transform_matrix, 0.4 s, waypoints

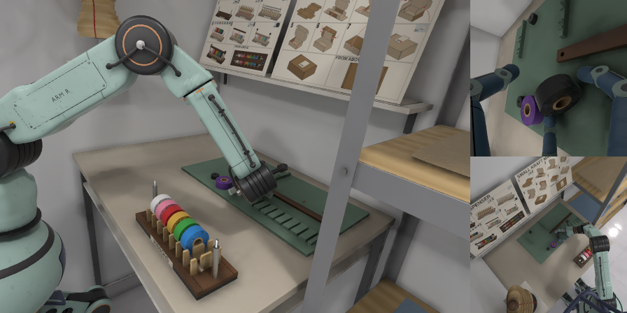R 540 -156 51, 59 67 -45, -29 -34 -89, 78, tips 0 -48 147, 39 25 146, -39 25 146. Base. Camera -11 -727 450, 60 71 -37, 78 -62 8
matrix: 0.753 -0.294 0.588 0.540 -0.657 -0.345 0.670 -0.156 0.006 -0.891 -0.453 0.051; gripper: 0.078; thumb: 0.000 -0.048 0.147; index: 0.039 0.025 0.146; middle: -0.039 0.025 0.146
base: 0.000 0.000 0.000

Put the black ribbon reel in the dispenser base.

matrix: 0.754 -0.340 0.562 0.542 -0.657 -0.399 0.640 -0.155 0.007 -0.852 -0.524 0.052; gripper: 0.081; thumb: 0.000 -0.049 0.146; index: 0.042 0.026 0.146; middle: -0.042 0.025 0.146
base: 0.000 -0.001 0.000
